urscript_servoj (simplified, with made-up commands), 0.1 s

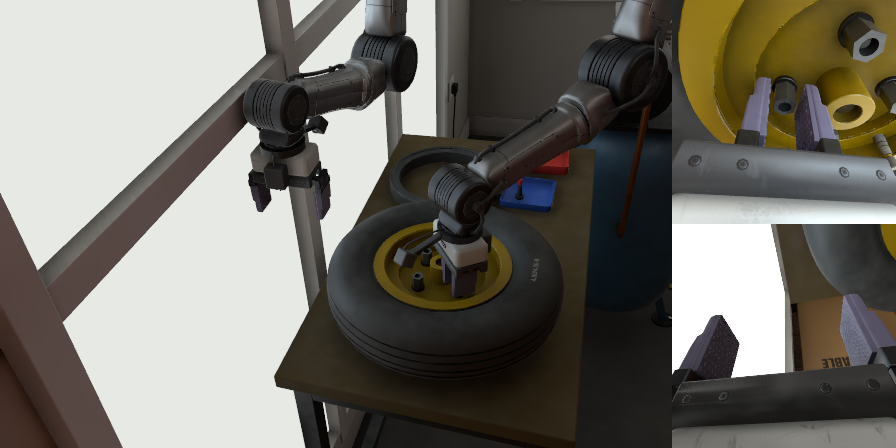R joints 6 1 13 101 -1 -106 -13, 420 -315 252, 0 0 -100, 0 100 0, 94. L joints 15 -9 -42 61 4 -78 167, 389 -50 111, 0 0 -100, -82 -57 0, 26. Torso joints 656. Camera 1198 94 837, -74 -32 -59, -33 94 -10
right: servoj([0.0964, 0.0092, 0.2184, 1.7569, -0.0121, -1.8534, -0.2214])
right: rq_move(0)
left: servoj([0.2615, -0.1529, -0.7367, 1.0564, 0.0680, -1.3541, 2.9128])
left: rq_move(186)
set_torso([0.656])

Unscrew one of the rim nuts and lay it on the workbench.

left: servoj([0.2681, -0.1508, -0.7456, 1.0516, 0.0765, -1.3522, 2.8837])
left: rq_move(172)
